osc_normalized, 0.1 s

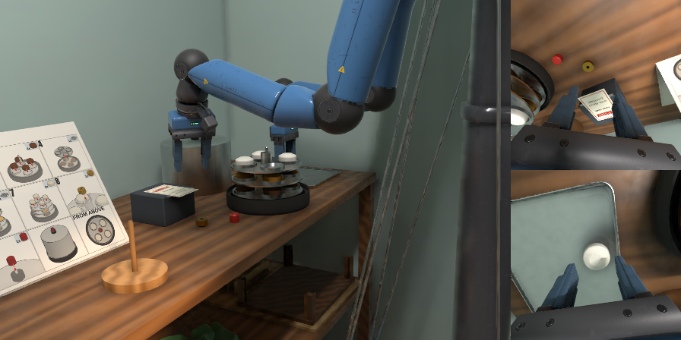R 412 -387 66, 0 0 -100, 26 97 0, 57. L 518 95 163, 17 -22 -96, 81 59 0, 52. Base. Camera 55 1144 398, 28 -94 -22, -96 -28 -4

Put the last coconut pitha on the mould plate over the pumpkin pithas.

[0.005, 0.004, -0.079, 0.000, 0.000, 0.000, -0.21, 0.000, 0.000, 0.000, 0.000, 0.000, 0.000, -0.12, 0.000, 0.000, 0.000]
